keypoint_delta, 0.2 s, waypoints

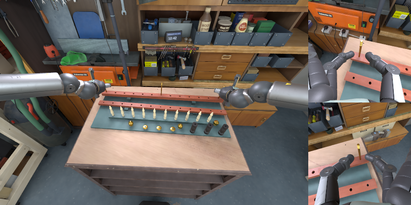R 391 508 542, 24 57 78, 96 0 -29, 24, tips 0 -22 145, 23 103 129, 0 20 146, -23 103 129. L -307 511 598, -11 58 81, 99 0 13, 24, tips 0 22 144, 23 -101 131, 0 -20 147, -23 -101 131. Base. Head 3 48. Camera 647, 0 74 67, 100 0 0

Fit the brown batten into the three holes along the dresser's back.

R506510515495501501504501499t500501499i500500500m500500500r500500500 L501510515504500501495500500t500500500i500497497m500499500r500497497 B501500500
